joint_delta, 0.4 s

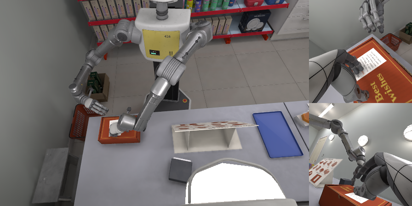R joints -5 51 6 101 144 -60 -65, 489 -323 940, 19 85 -49, 47 36 81, 20, tips 16 32 134, 25 69 136, 6 69 135, -12 69 131. L joints 110 4 -142 69 27 26 101, 600 -192 900, -14 11 -98, -19 97 14, 54, tips 13 -15 134, 25 -86 135, 7 -85 135, -11 -87 132. Torso joints 743. Base. Camera 952 155 1886, -50 -15 -85, -17 98 -7

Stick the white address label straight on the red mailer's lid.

R501499500500500500500501t500500499i500500500r500500500 L501498498491483511522505t500499500i500500500m499489503r500500500 B500500500
